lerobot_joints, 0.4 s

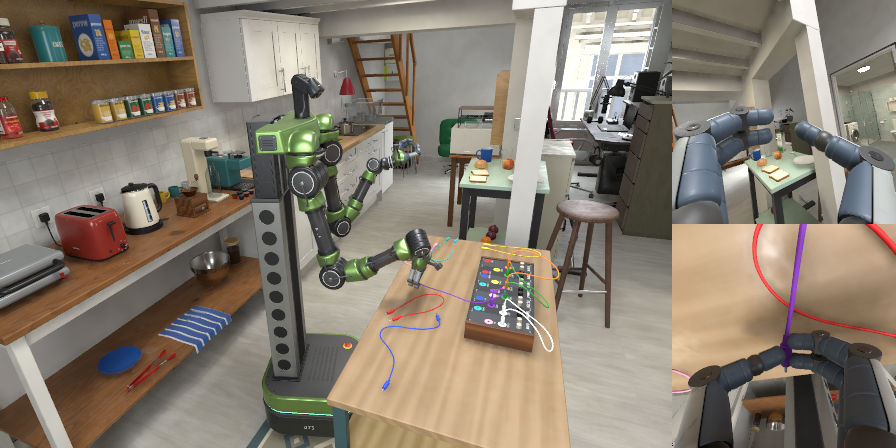R joints 10 6 117 47 -109 130, 469 -185 43, -11 10 -99, -43 -90 -4, 2, tips 0 -7 126, 12 11 130, -12 11 131. L joints 38 1 144 55 -52 30, 499 473 449, 69 52 51, 69 -69 -22, 21, tips 0 20 130, 12 -18 131, -12 -18 131. Torso joints 529. Base. Camera 353 -1549 877, -12 91 -39, 99 11 -5
{"right_j1.pos": 9.6, "right_j2.pos": 6.2, "right_j3.pos": 116.6, "right_j4.pos": 46.8, "right_j5.pos": -108.9, "right_j6.pos": 130.2, "right_grip.pos": 1, "right_thumb_x.pos": 0.0, "right_thumb_y.pos": -7.3, "right_thumb_z.pos": 126.0, "right_index_x.pos": 11.5, "right_index_y.pos": 11.5, "right_index_z.pos": 130.3, "right_middle_x.pos": -11.5, "right_middle_y.pos": 11.4, "right_middle_z.pos": 130.7, "left_j1.pos": 38.2, "left_j2.pos": 1.3, "left_j3.pos": 143.6, "left_j4.pos": 54.7, "left_j5.pos": -51.5, "left_j6.pos": 29.6, "left_grip.pos": 17, "left_thumb_x.pos": 0.0, "left_thumb_y.pos": 19.7, "left_thumb_z.pos": 129.5, "left_index_x.pos": 11.5, "left_index_y.pos": -18.3, "left_index_z.pos": 130.7, "left_middle_x.pos": -11.5, "left_middle_y.pos": -18.4, "left_middle_z.pos": 130.6, "t1.pos": 528.5, "forward.pos": 0.0, "left.pos": 0.0, "turn_left.pos": 0.0}

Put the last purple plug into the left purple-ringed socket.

{"right_j1.pos": 2.9, "right_j2.pos": 6.4, "right_j3.pos": 124.8, "right_j4.pos": 40.6, "right_j5.pos": -107.5, "right_j6.pos": 133.7, "right_grip.pos": 0, "right_thumb_x.pos": 0.0, "right_thumb_y.pos": 10.7, "right_thumb_z.pos": 112.0, "right_index_x.pos": 11.5, "right_index_y.pos": -5.6, "right_index_z.pos": 119.0, "right_middle_x.pos": -11.5, "right_middle_y.pos": -7.9, "right_middle_z.pos": 118.5, "left_j1.pos": 38.3, "left_j2.pos": 1.3, "left_j3.pos": 143.6, "left_j4.pos": 54.8, "left_j5.pos": -51.5, "left_j6.pos": 29.5, "left_grip.pos": 16, "left_thumb_x.pos": 0.0, "left_thumb_y.pos": 19.6, "left_thumb_z.pos": 129.6, "left_index_x.pos": 11.5, "left_index_y.pos": -18.2, "left_index_z.pos": 130.8, "left_middle_x.pos": -11.5, "left_middle_y.pos": -18.9, "left_middle_z.pos": 130.8, "t1.pos": 528.5, "forward.pos": 0.0, "left.pos": -0.2, "turn_left.pos": 0.0}
